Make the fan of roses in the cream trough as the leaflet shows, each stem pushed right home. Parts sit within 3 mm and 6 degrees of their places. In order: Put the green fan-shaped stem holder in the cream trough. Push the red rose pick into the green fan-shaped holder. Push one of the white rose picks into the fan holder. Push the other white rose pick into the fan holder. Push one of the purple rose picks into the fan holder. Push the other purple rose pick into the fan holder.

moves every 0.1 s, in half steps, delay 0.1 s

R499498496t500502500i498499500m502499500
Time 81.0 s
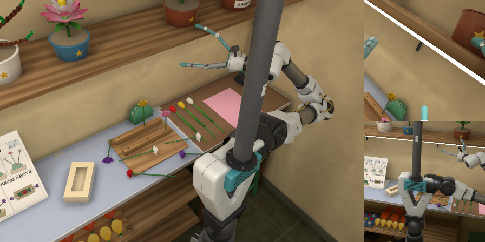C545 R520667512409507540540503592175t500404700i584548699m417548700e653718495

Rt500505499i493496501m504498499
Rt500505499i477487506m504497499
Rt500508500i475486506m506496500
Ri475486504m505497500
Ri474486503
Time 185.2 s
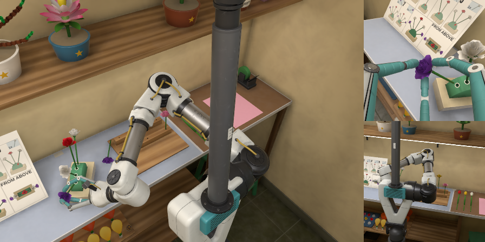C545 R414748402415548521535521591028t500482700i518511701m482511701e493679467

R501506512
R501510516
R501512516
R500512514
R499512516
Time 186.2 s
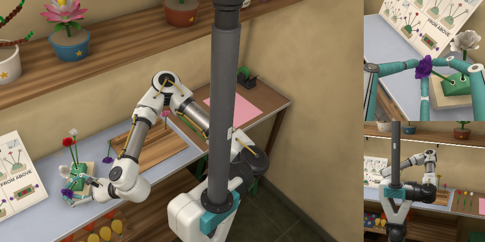C545 R414752408415548521535521591028t500482700i518511701m482511701e496680471

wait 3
R500500500
R501502504
R500506507
R498506508
R498506508
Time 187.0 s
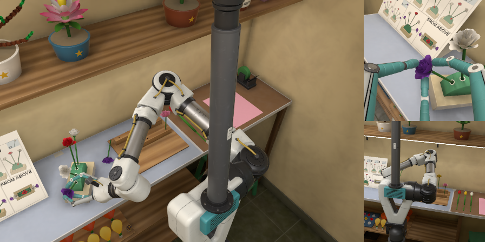C545 R414753410415548521535521591028t500482700i518511701m482511701e497681473

R498506508
R500508510
R500508510
R500508510
R500506510
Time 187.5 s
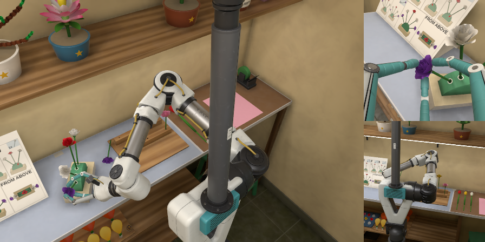C545 R413755412415548521535521591028t500482700i518511701m482511701e498682474

R500506510
R498506508
R499506506
R499504503
hold
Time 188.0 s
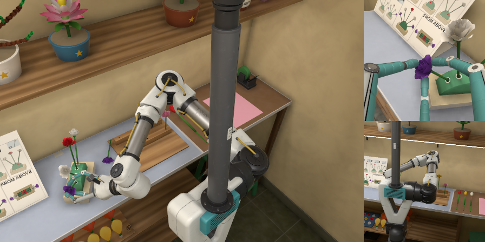C545 R413756414415548521535521591028t500481701i518511701m482511701e499683476

R501498497
hold
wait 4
Rt500503499i498499499m502498499
Rt500501500i499500500m500499500
Rt500499500i501500500m499500500
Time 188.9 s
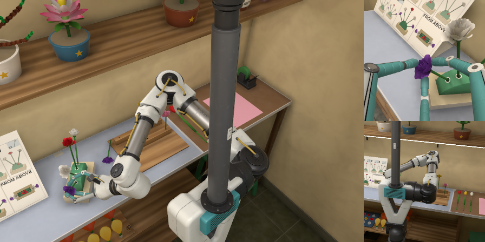C545 R413756414415548521535521591028t500481701i518510701m483511701e499683476

R501498497t500498500i502501500m499501500
Rt500498500i502501500m498501500
R505496497t500498500i503502500m497502500
R523486491t500494499i505503499m495503499
R543474492501500494500t500490499i507504499m492504499
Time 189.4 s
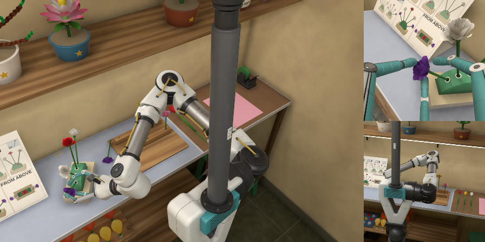C545 R414756414415549521535521591037t500476701i523513701m478513701e499682476

R558466513506500474500t500493499i504503499m495503499
R565466545512502450500m498501500
R562480579516498438500
R558496601517494437500
R554516616520486447500
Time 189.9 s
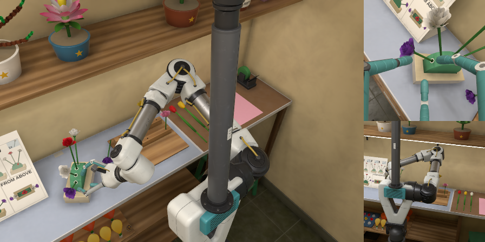C545 R428753425433570526538502593049t500469700i527516700m474516700e512670481

R548530622522482458500
R543542626524480468500e589502551
R538550625525478473500
R532552619526478477500
R526554611526480477500
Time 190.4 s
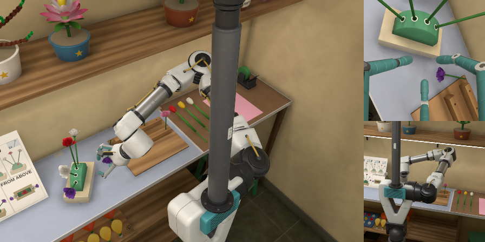C545 R438762452448580530522478595049t500469700i527516700m474516700e530671492

R517554595522482480500
R509552579519484482500
R498546560516488484500
R492540545511490488500
R492526523
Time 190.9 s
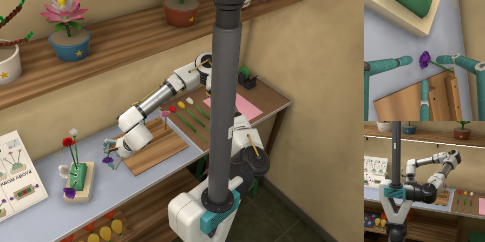C545 R440773469454582535508464593049t500469700i527516700m474516700e534675495

R494514509504498495500
R498502501
R499498498502500499500
R501498497
hold
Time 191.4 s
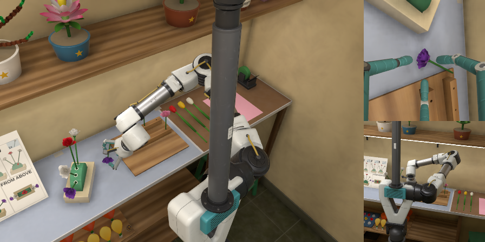C545 R439775470456582536506463593049t500469700i527516700m474516700e533676495

R497504499
R489516505
R484528511501500502500e488520501
R479534515e488522504
R479536515e488522504
